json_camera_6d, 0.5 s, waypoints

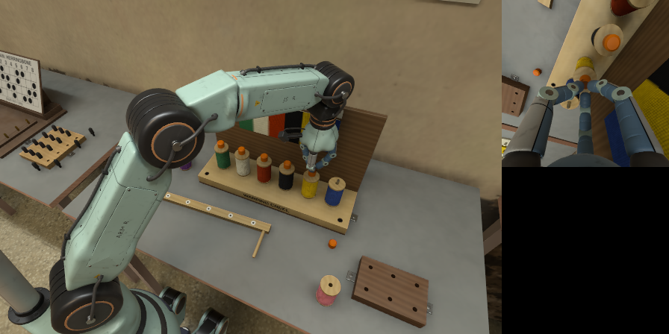R 172 -6 775, 3 66 75, 43 -69 59, 9, tips 0 -11 147, 10 6 147, -12 7 147. Base. Camera 753, -4 -66 -75
{"arm": {"position": [0.172, -0.006, 0.775], "rotation": [-0.905, -0.300, 0.303, 0.425, -0.688, 0.588], "gripper": 0.009, "thumb": [0.000, -0.011, 0.147], "index": [0.010, 0.006, 0.147], "middle": [-0.012, 0.007, 0.147]}, "base": [0.000, 0.000, 0.000]}

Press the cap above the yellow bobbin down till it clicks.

{"arm": {"position": [0.172, 0.009, 0.792], "rotation": [-0.904, -0.297, 0.307, 0.426, -0.684, 0.593], "gripper": 0.000, "thumb": [0.000, -0.002, 0.144], "index": [-0.001, -0.001, 0.143], "middle": [-0.001, 0.000, 0.143]}, "base": [0.000, 0.000, 0.000]}
